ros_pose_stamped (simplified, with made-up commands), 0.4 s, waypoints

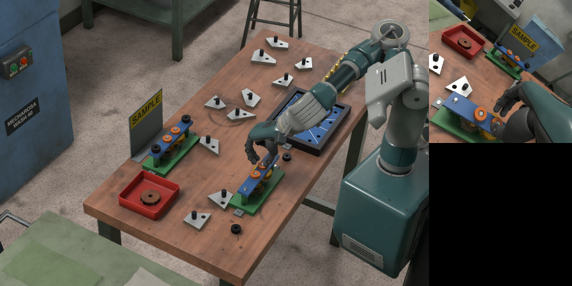R 424 -51 102, -2 1 -100, 99 16 -2, 16, tips 15 32 124, 23 63 125, 6 63 125, -10 41 66, -21 39 59. Base. Camera -361 1112 1347, 48 -59 -65, -76 -65 3
pose: {position: {x: 0.4242, y: -0.0509, z: 0.1025}, orientation: {x: -0.648, y: -0.762, z: 0.002, w: 0.010}}
gripper: {position: 0.0160}
thumb: {thumb_x: 0.0153, thumb_y: 0.0318, thumb_z: 0.1241}
index: {index_x: 0.0234, index_y: 0.0627, index_z: 0.1250}
middle: {middle_x: 0.0062, middle_y: 0.0627, middle_z: 0.1248}
ring: {ring_x: -0.0100, ring_y: 0.0406, ring_z: 0.0657}
little: {little_x: -0.0214, little_y: 0.0392, little_z: 0.0594}
base: {forward: 0.0000, left: 0.0000, turn_left: 0.000}

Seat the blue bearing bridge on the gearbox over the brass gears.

pose: {position: {x: 0.4248, y: -0.0622, z: 0.1017}, orientation: {x: -0.648, y: -0.762, z: 0.002, w: 0.010}}
gripper: {position: 0.0102}
thumb: {thumb_x: 0.0153, thumb_y: 0.0345, thumb_z: 0.1241}
index: {index_x: 0.0235, index_y: 0.0599, index_z: 0.1259}
middle: {middle_x: 0.0062, middle_y: 0.0597, middle_z: 0.1250}
ring: {ring_x: -0.0100, ring_y: 0.0403, ring_z: 0.0659}
little: {little_x: -0.0206, little_y: 0.0392, little_z: 0.0596}
